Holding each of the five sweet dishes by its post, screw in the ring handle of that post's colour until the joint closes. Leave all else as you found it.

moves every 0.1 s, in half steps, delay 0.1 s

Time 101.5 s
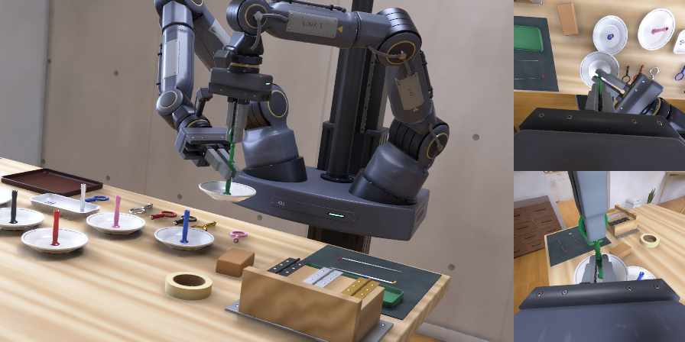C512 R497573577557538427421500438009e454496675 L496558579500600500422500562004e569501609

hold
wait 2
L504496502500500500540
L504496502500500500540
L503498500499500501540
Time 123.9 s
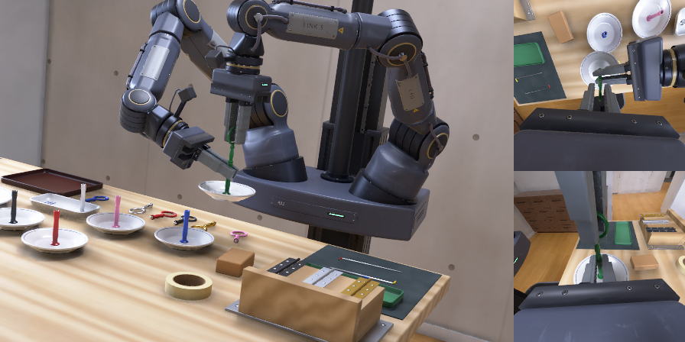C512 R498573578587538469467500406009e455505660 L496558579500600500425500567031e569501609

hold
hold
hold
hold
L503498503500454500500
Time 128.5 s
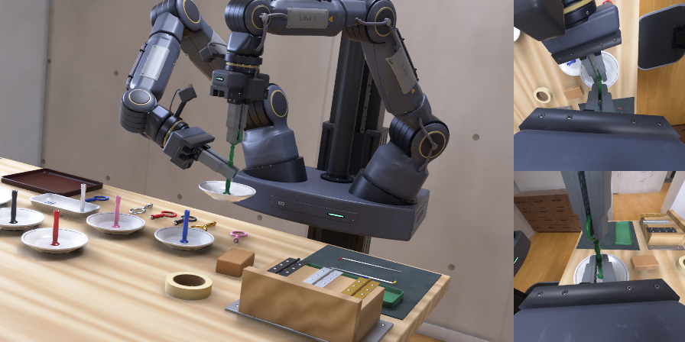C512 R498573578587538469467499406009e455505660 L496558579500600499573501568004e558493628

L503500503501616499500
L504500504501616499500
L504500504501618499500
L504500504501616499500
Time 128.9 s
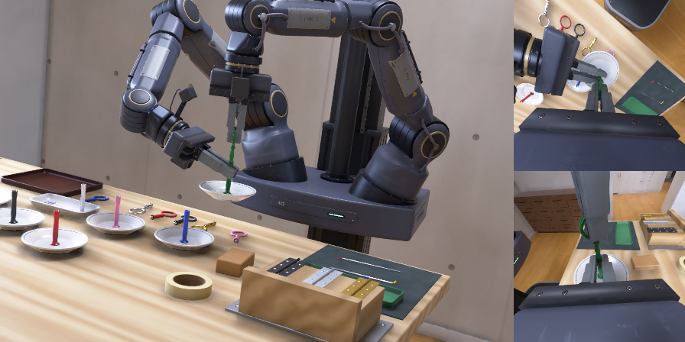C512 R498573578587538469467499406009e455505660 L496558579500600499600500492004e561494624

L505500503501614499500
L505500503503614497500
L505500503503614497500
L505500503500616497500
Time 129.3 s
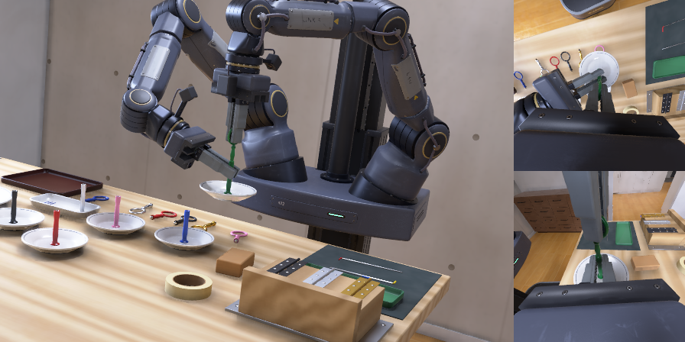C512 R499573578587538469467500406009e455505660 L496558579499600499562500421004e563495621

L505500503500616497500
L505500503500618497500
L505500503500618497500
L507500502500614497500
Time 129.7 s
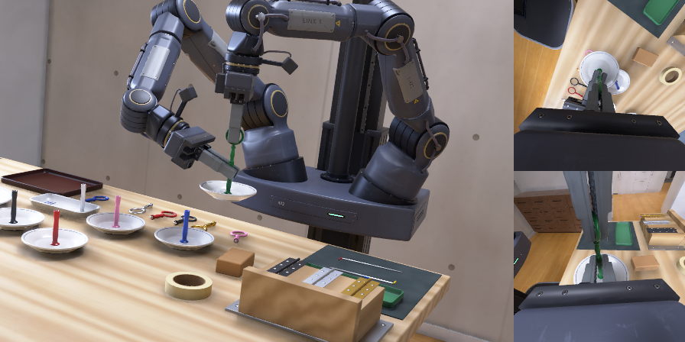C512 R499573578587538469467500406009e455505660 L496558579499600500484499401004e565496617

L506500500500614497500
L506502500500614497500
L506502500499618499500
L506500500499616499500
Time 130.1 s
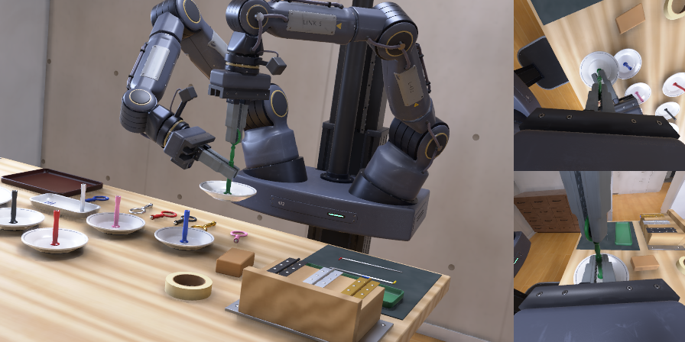C512 R498573578587538469467500406009e455505660 L496558580499600500417500445004e567498614

L506500500499614499500
L503500500499612499500
L504500499499592499500
L503500500500568500500
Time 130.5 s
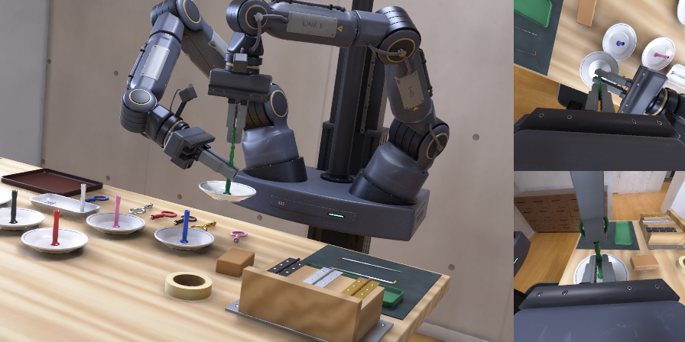C512 R498573578587538469467500406009e455505660 L496558580500600500402500522004e568500611

L504500502500556500500
L504500502500550500500
L504500502500534500500
hold
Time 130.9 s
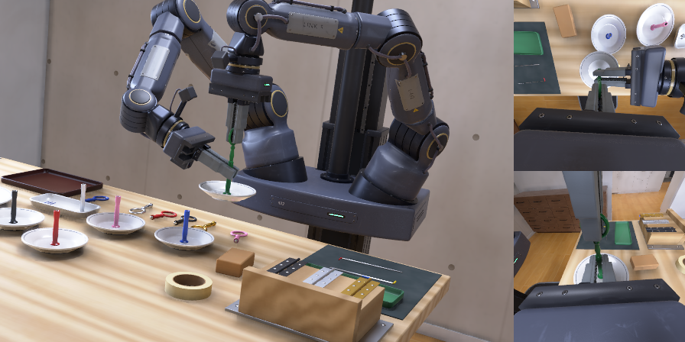C512 R498573578587538469466500406009e455505660 L496558579500600500417500557004e569501609

hold
hold
L501500501499500499524
hold
hold
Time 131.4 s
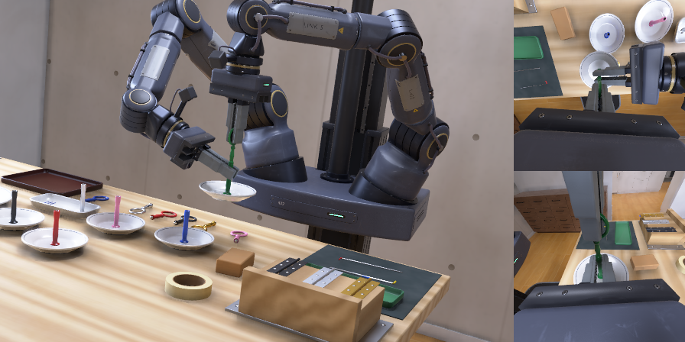C512 R498573578587538469466500406009e455505660 L496558579500600500419500559004e569501609

hold
hold
hold
hold
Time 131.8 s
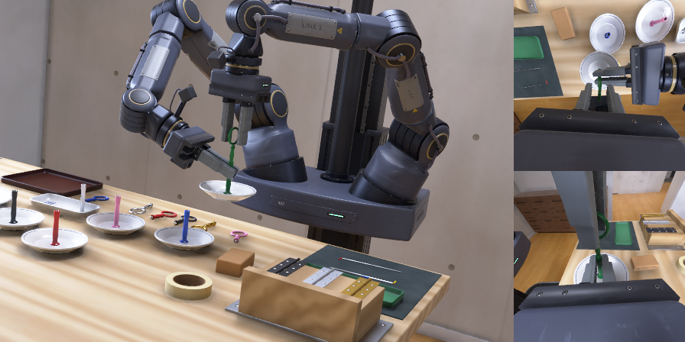C512 R498573578587538469467500406009e455505660 L496559579500600500419500559028e569502609

hold
L504490502
L504476502
L503458503
L503444503
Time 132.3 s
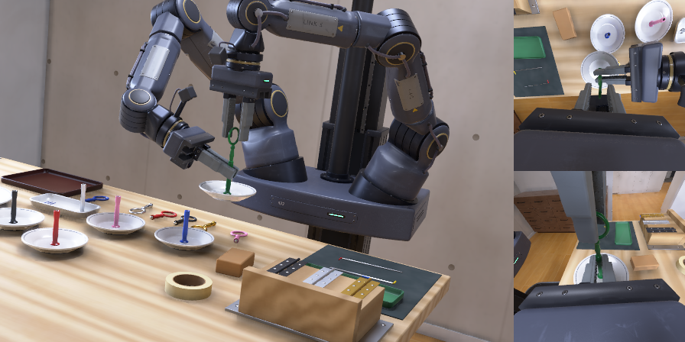C512 R498573578587538469467500406009e455505660 L496556579500600500419500559028e569501609

L511448501
R500498497500502500500 L526468499
R492498485500506500500 L543488497500490500500
R482498471500510500500 L560496495500472500500
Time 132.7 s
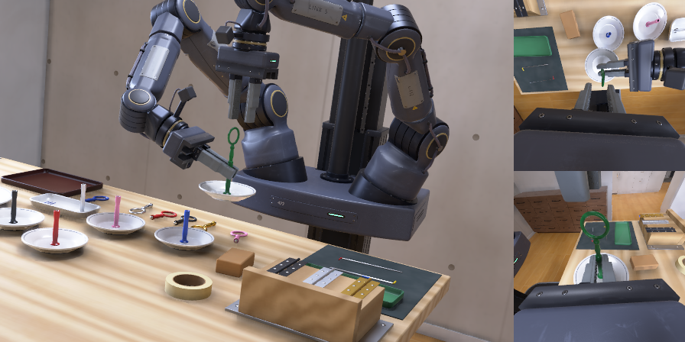C512 R497573577587538468465500406009e455506660 L500547579500600500418500557028e572498611

R469498450500518500500 L566498492500450500500
R457496431500524500500 L560500495500426503500
R447496413499530499500 L543504497500408500500
R436498401497536500500 L526508499500398500500
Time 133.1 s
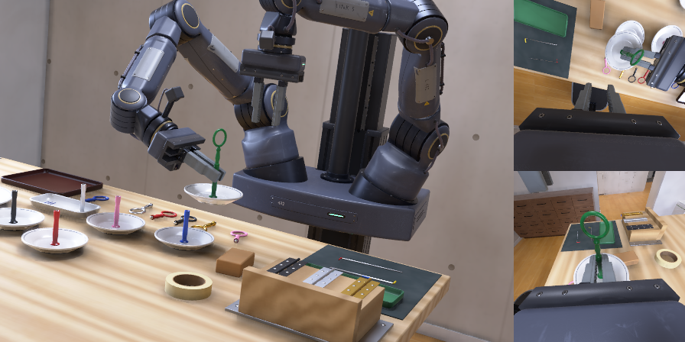C512 R490573566582538457454500411009e455508657 L511548578499600500402500521028e581493612

R432498397499538501500 L510512502500394500500
R431498395500538500500 L504512502500392500500
R434504396500538500500 L503512503500394500500
R434518398500536500500 L501508501501396501500
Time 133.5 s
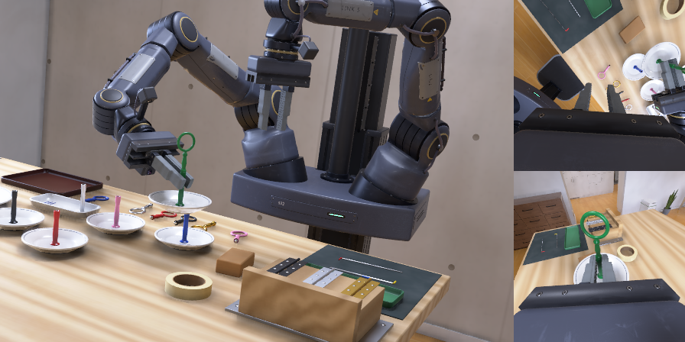C512 R475574542567538436430500428009e456518648 L513551578500600500420500441028e582489616

R439538410499534501500 L503504500501394501500
R449560425499528501500 L503502500500394500500
R461568444497522500500 L503500503500394500500
R475566463499516499500 L501498504500396500500
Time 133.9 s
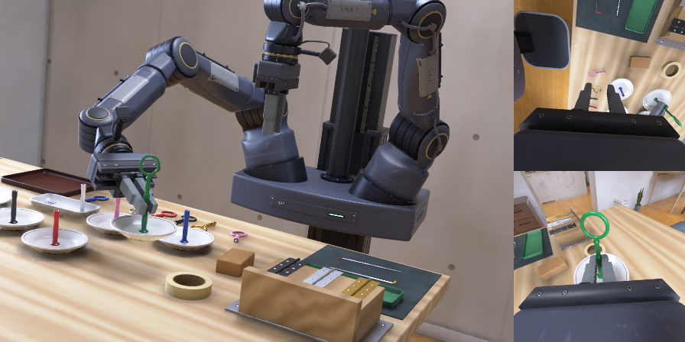C512 R465583527554538425419500442009e457528641 L513551578500600500473500404028e580488618

R486552481500510500500 L503498503500394500500
R495532494 L501498501500394500500
R500518500 L503498500500400500500
R501510501 L501498501500410500500
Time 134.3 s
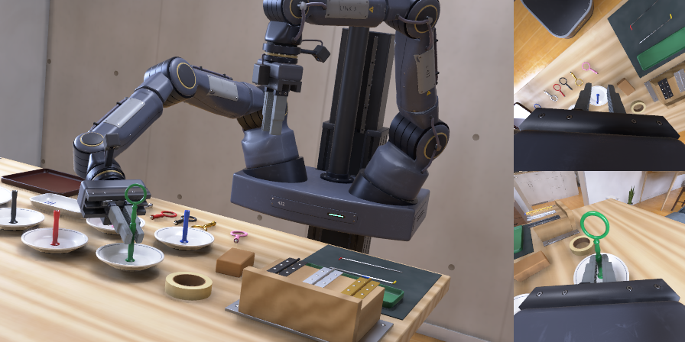C512 R461593523550537422416500446009e458539636 L513551578500600500553500415028e577486622

L503498503500430500500
L503498503499456501500
L503498500499476501500
L503498500
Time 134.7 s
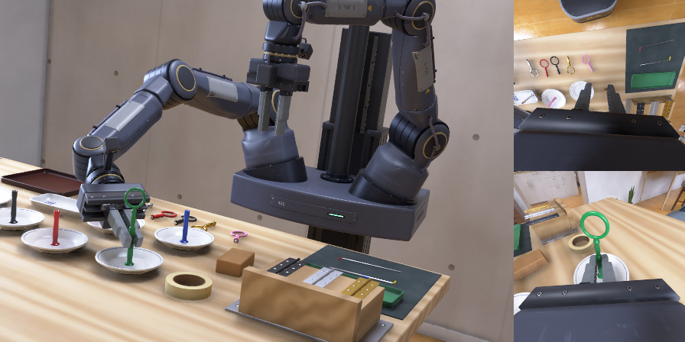C512 R461594523550538422416500446009e458540636 L513551578500600499580500440028e576486624

hold
hold
R503498503500500500523
hold
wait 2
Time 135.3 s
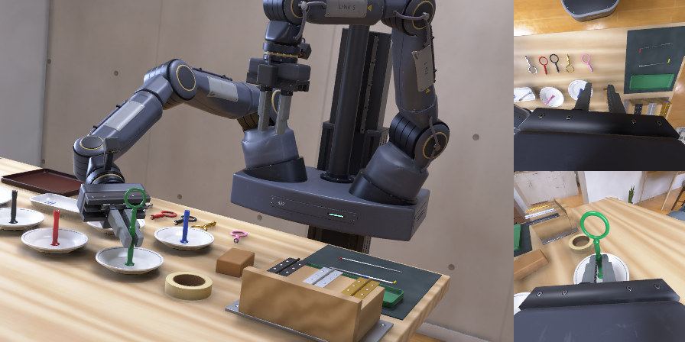C512 R462594523550538422416500446013e458540636 L513551578500600499581500441028e576486624

hold
hold
R498496507 L501500501501500501497
R490490519 L501500501501500501497
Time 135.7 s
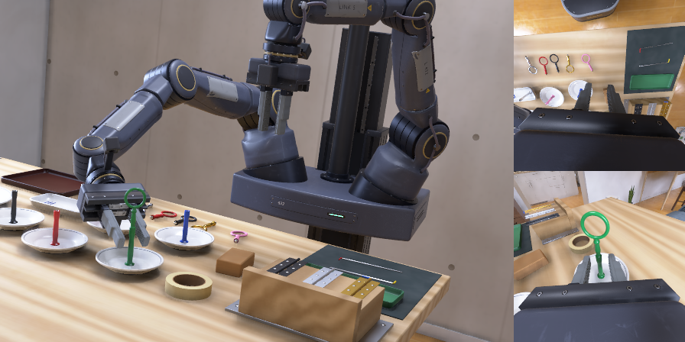C512 R461594523550538422416500446032e458540636 L513551578500600500580500441028e576486624

R481474536 L501498501500500500500
R473456551 L503498503
R476446557501498501494
R490448549503494503500
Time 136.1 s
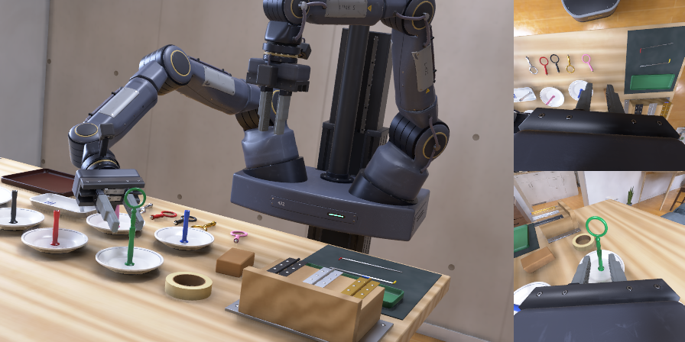C512 R457588530549537422415500447032e454533642 L513551578500600500580500441025e576486624

R503462548507484505500
R511484552511476509500
R515498562515466514500
R519504572519456518500
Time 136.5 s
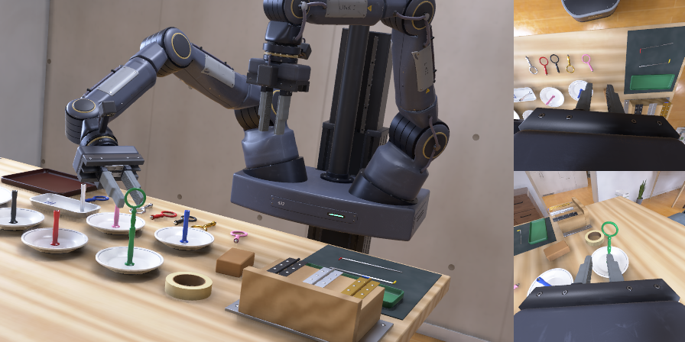C512 R458582543558546433425499434026e453523647 L513551578500600500580500441025e576486624

R517504576521448524500
R515506577521446527500 L503498500
R515506577520444528500
R514506579517444531500
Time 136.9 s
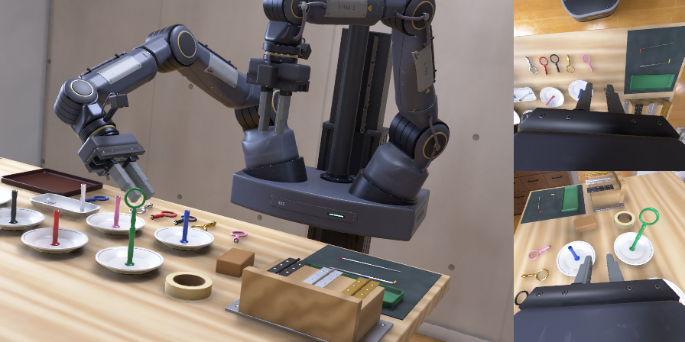C512 R460584556567562460449499414026e455521646 L513551578500600500580500441025e576486624

R513504577512442532500
R510504577510444532500
R508504576505444533500
R507504574504444534500
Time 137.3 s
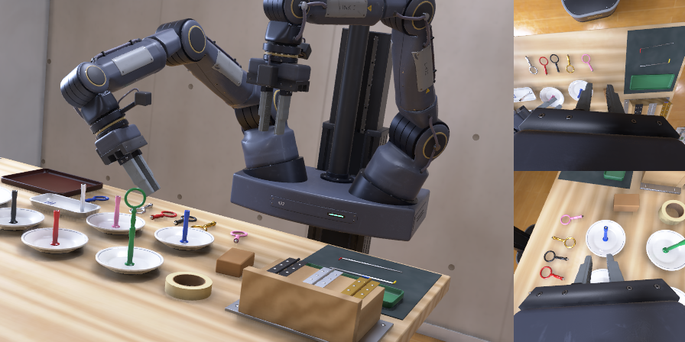C512 R462585574559581494492499400026e462515644 L513551578500600500580500441025e576486624

R506504573499444535500
R506502573495442534500
R503500572492442534500
R503502570491444532500
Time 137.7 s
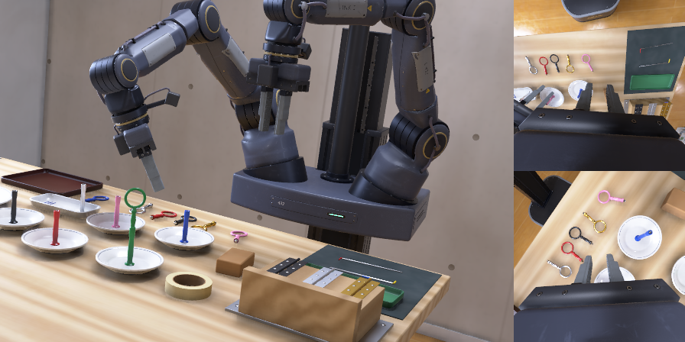C512 R462586588536593511532499405026e468502650 L513551578500600500580500441025e576486624

R504504561487446530500
R503506554484446530500
R500516543481446527500
R500530530482450522500
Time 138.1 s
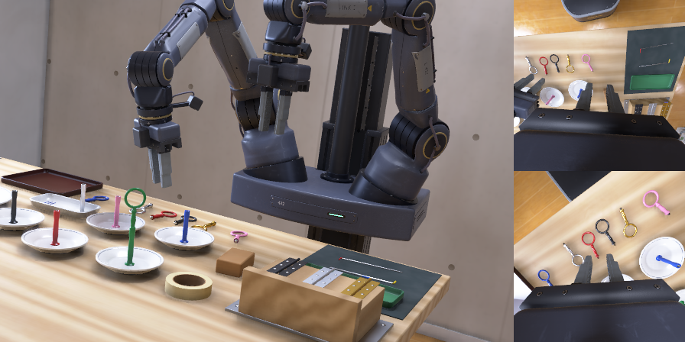C512 R462587599514598511562500421026e473493657 L513551578500600500580500441025e576486624

R501538516483458517500
R500538506485468513500
R500530500490480509500
R499518501496490504500
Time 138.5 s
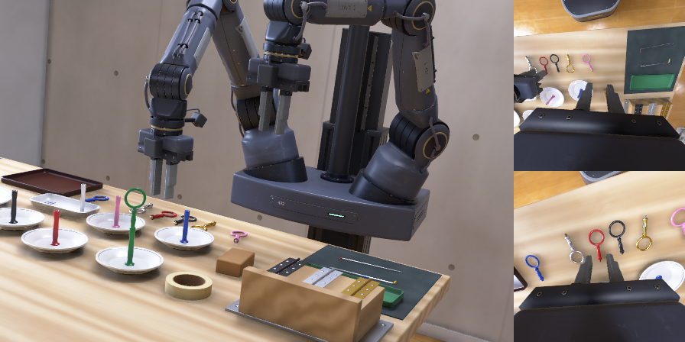C512 R462595601501600501581500442026e474489662 L513551578500600500580500441025e576486624

R500506500499496501500
hold
hold
hold
R501506501500500500496
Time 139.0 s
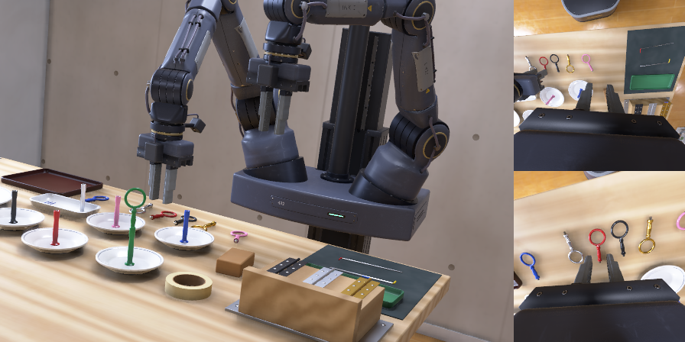C512 R462597601500600500583500444026e474489662 L513551578500600500580500441025e576486624

R501516501
R500530503
R499538501
R499534501
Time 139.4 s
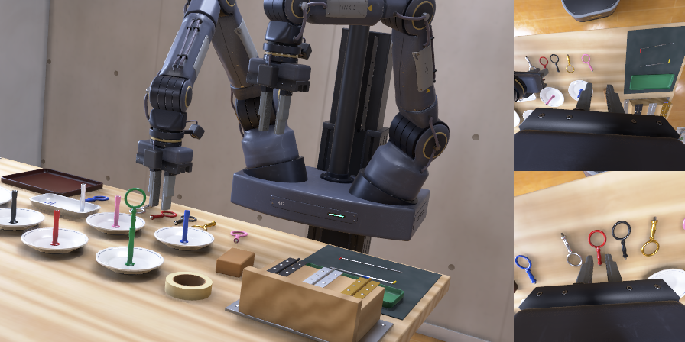C512 R461602601500600500583500444022e473492659 L513551578500600500580500441025e576486624

R501524501
R501510501499498501500
hold
hold
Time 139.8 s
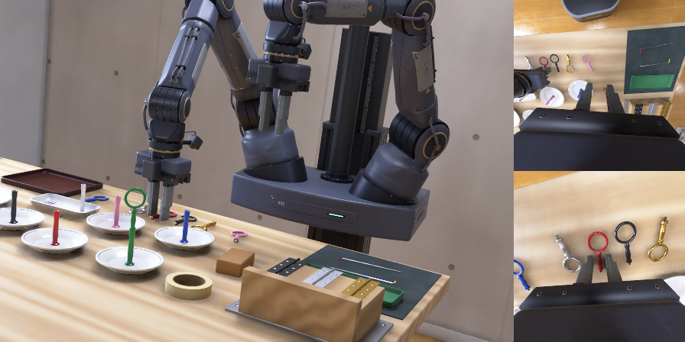C512 R461606601499600500583500445022e473493657 L513551578500600500580500441025e576486624

R503498500500500500478
hold
hold
hold
hold
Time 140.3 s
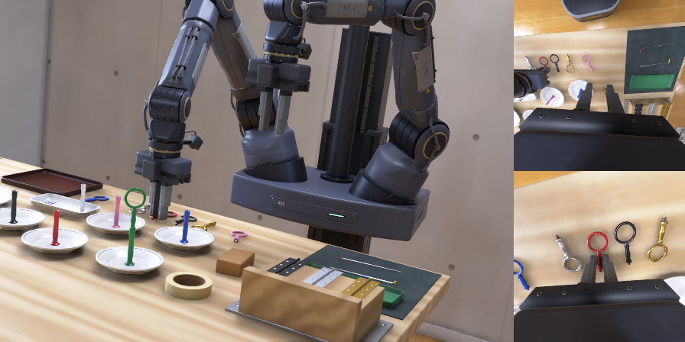C512 R461606601500600500583500445007e473493657 L513551578500600500580500441025e576486624

hold
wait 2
R501492501
R501480501
R501462501500502500500
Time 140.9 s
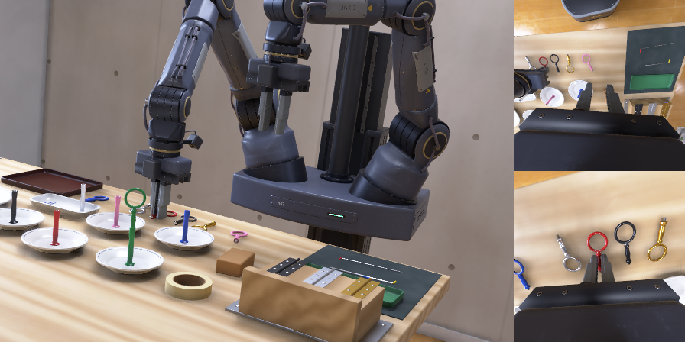C512 R461604601500600500583500445006e473492658 L513551578500600500580500441025e576486624

R503448503501504499500
R505434503506508495500
R510424502513516491500
R518424500521526484500
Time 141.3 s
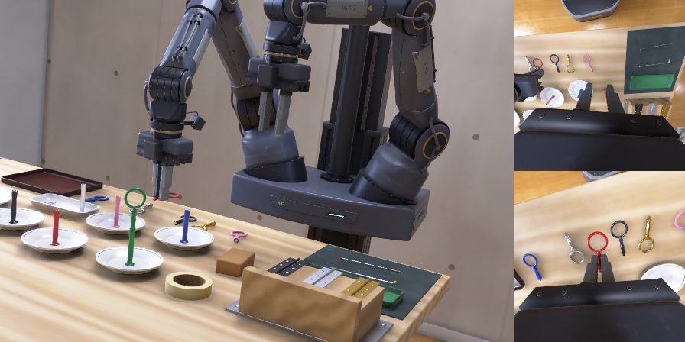C512 R462594601502600502581500441006e474489662 L513551578500600500580500441025e576486624

R527426497525532477500
R539442495527538470500
R547456490529544466500
R555474486528544465500
